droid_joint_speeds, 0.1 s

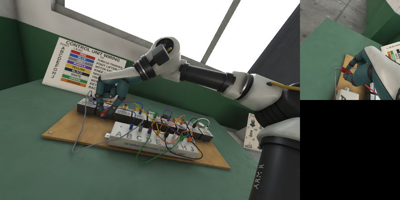R joints 29 132 108 -18 53 148, 480 -220 194, -10 19 -98, 80 60 4, 2, tips 16 34 125, 17 58 126, 7 45 64, -10 43 57, -21 41 52. Torso joints 54. Base. Head -52 10. Camera 267 -77 372, 48 -78 -41, -72 -61 33

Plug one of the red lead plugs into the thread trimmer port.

[0.02, 0.02, 0.05, 0.04, 0.00, -0.02, 1.00, 0.000, 0.000, 0.000, 0.000, 0.000, 0.000, 0.000, 0.000, 0.000, 0.000, 0.000, 0.000, 0.000, 0.000, 0.000, 0.000, 0.000, 0.000, 0.00, 0.00, 0.00]
